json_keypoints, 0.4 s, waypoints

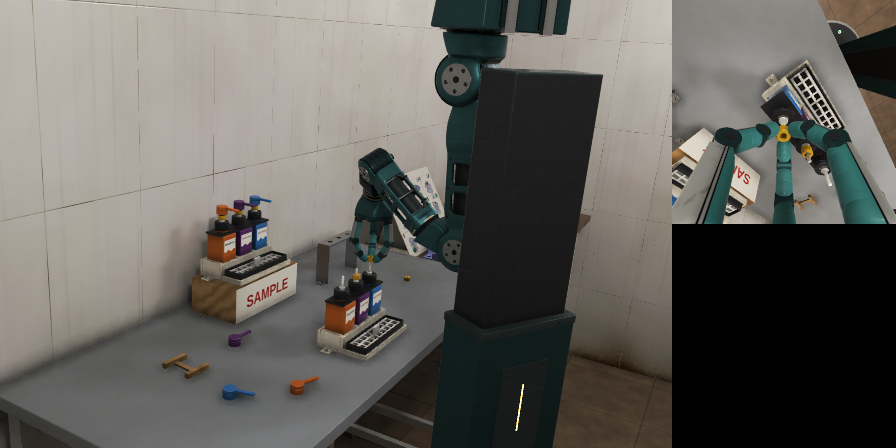R 313 43 184, 0 0 -100, -81 58 0, 14, tips 0 -16 152, 13 7 152, -14 8 152. Base. Camera -993 894 702, 83 -48 -28, -48 -87 6
{"arm": {"points": [313.3, 42.7, 303.6, 327.2, 32.7, 183.6, 299.7, 52.4, 183.6], "thumb": [0.0, -15.6, 152.2], "index": [12.6, 7.3, 152.4], "middle": [-13.5, 7.8, 152.3]}, "base": [0.0, 0.0, 0.000]}

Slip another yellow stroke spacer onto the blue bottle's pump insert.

{"arm": {"points": [313.4, 42.7, 299.5, 321.7, 36.7, 179.5, 305.5, 48.4, 179.5], "thumb": [0.0, -11.7, 150.3], "index": [9.6, 3.3, 150.4], "middle": [-11.1, 4.6, 150.5]}, "base": [0.1, 0.0, 0.000]}
